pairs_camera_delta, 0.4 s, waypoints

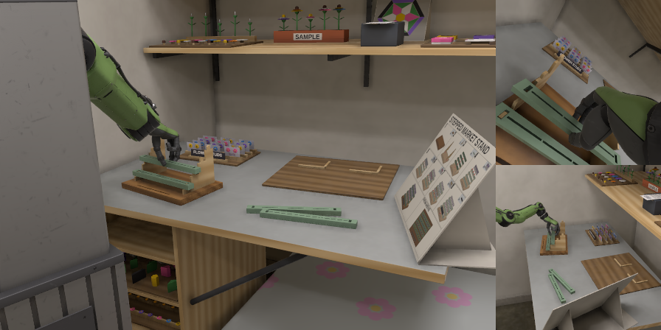R -265 -15 1617, 14 97 19, 63 -24 74, 22, tips 16 27 124, 24 65 125, 7 65 126, -10 38 61. Base. Camera 559, -3 -95 -30

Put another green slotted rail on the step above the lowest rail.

position x=+0 y=+11 z=+4 rotation rx=+0.0 ry=+0.1 rz=-0.1 grip=-15 thumb thumb_x=+0 thumb_y=+6 thumb_z=-2 index index_x=+0 index_y=-2 index_z=-1 middle middle_x=+0 middle_y=-3 middle_z=-1 ring ring_x=+0 ring_y=+1 ring_z=+0 | base forward=+0 left=+0 turn_left=+0.0
